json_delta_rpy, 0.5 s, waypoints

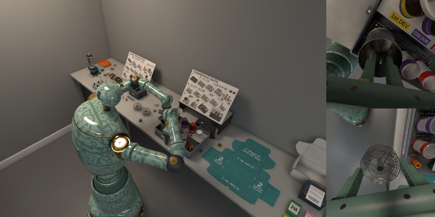R 400 -249 1032, 0 0 -100, 87 49 0, 76. L 509 -32 958, 0 0 -100, 58 -82 0, 20. Base. Camera -70 -935 2008, 39 65 -65, 86 -52 0

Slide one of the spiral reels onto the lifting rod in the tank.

{"right": {"position": {"x": -0.2, "y": 0.3, "z": 0.5}, "grip": 0.64}, "left": {"position": {"x": -10.1, "y": 73.0, "z": 47.1}, "rotation": {"roll": 0.0, "pitch": 0.1, "yaw": 0.0}}, "base": {"forward": -0.2, "left": -0.5, "turn_left": 0.0}}
